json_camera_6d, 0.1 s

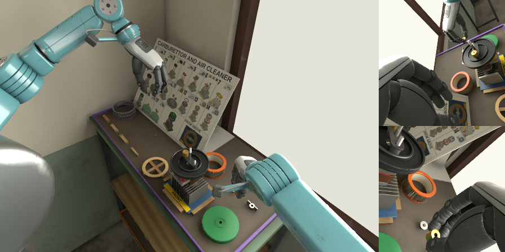R 126 160 608, -4 73 68, 10 -67 73, 6, tips 14 32 125, 25 54 125, 7 53 125. L -110 -103 669, -4 77 64, -93 -26 25, 20, tips 15 -29 124, 24 -64 125, 6 -64 125. Base. Camera 620, 4 -77 -64
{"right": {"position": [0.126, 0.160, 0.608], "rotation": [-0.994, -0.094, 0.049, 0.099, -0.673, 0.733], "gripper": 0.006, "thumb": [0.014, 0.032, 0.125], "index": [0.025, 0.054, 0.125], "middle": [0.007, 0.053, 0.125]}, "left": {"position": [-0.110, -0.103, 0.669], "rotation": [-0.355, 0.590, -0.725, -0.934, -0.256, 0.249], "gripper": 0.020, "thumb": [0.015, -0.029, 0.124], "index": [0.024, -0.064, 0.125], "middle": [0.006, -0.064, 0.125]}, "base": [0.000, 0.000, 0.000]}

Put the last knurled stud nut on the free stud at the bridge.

{"right": {"position": [0.090, 0.117, 0.592], "rotation": [-0.947, -0.234, 0.220, 0.320, -0.630, 0.708], "gripper": 0.000, "thumb": [0.016, 0.045, 0.122], "index": [0.023, 0.048, 0.123], "middle": [0.006, 0.047, 0.122]}, "left": {"position": [-0.110, -0.103, 0.670], "rotation": [-0.355, 0.590, -0.725, -0.934, -0.256, 0.249], "gripper": 0.020, "thumb": [0.015, -0.029, 0.124], "index": [0.024, -0.064, 0.125], "middle": [0.006, -0.064, 0.125]}, "base": [0.000, 0.000, 0.000]}
